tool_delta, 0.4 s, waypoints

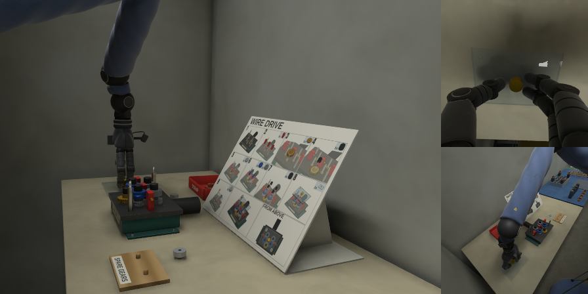R -323 293 1213, 0 100 -1, 40 0 -92, 32, tips 0 -28 176, 15 27 178, -15 27 178. Camera 323, 0 14 99, 100 -3 0

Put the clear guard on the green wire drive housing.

R500500500500500500469t500512498i500488498m500488498
